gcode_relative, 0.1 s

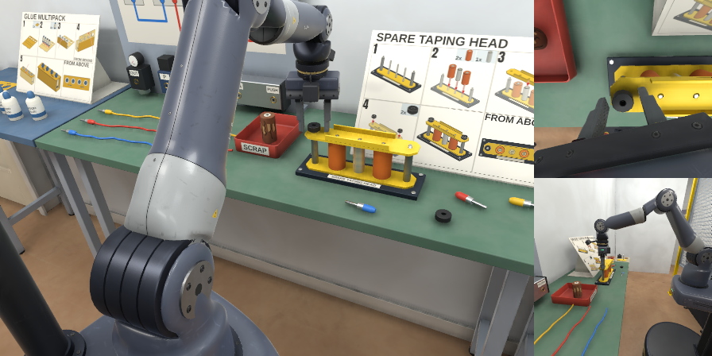R 597 191 115, 0 0 -100, 52 -86 0, 46. Camera -81 -358 565, 57 61 -56, 68 -72 -9

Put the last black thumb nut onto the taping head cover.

G91 G1 X0.1 Y-3.3 Z13.9 A0.0 B0.0 C2.2 S46.0
